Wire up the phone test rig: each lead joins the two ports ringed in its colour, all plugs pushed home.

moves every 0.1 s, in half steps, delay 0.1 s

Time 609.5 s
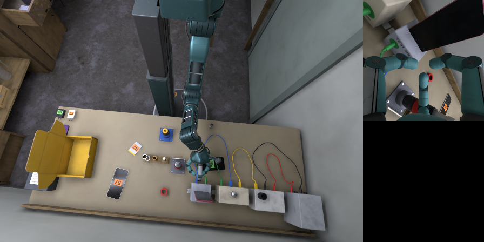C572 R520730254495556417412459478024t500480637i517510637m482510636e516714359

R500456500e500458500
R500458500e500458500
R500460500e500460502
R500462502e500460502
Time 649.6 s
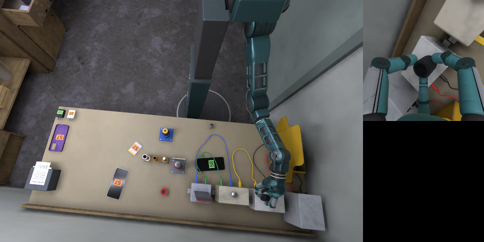C572 R600732228494584446509555583031t500478650i522513651m479512651e592699339

hold
hold
hold
R500490502
R502482506
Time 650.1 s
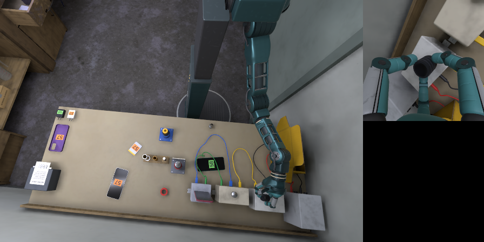C572 R600732228494584446509555583031t500478650i522513651m479512651e592699339

R503488532
R506504560
R509520582
R511526592
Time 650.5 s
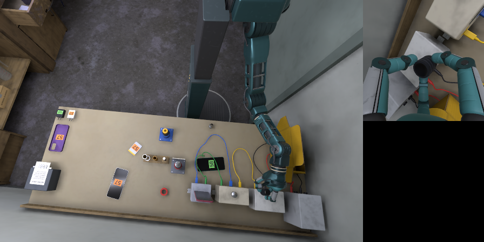C572 R601731237494584445509555583031t500478650i522513651m479512651e591704344

R511532596
R511536596
R509538596
R511536596
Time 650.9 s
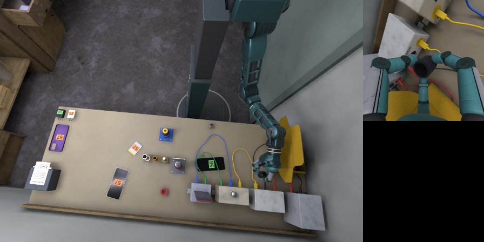C572 R603738258494583445509555583031t500478650i522513651m479512651e590717362

R511536596
R511538594
R509538592
R509538588
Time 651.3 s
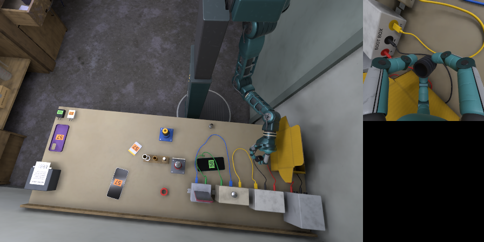C572 R605746278494583445509555583031t500478650i522513651m479512651e587724381

R508538572
R506536552t500501500
R503530526
R502524508
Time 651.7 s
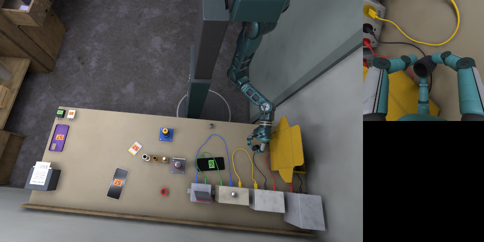C572 R606753292494583445509555583031t500478650i522513651m479512651e582727395

R500514500
hold
R500500500
hold
R500502500
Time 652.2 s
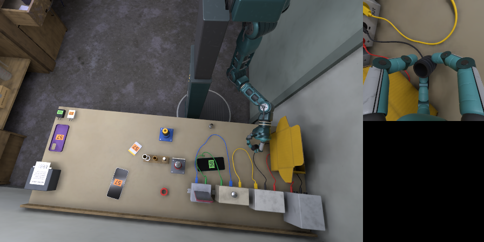C572 R606756293494584446509555583031t500479650i522513651m479512651e581727397

R500510500
R500520500
R500522500
R500522500
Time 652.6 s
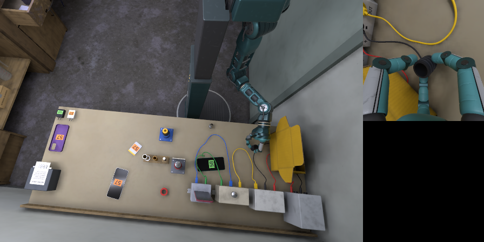C572 R606759293494584446509555583031t500479650i522513651m479512651e581727397

R500518500
R500516500
hold
hold
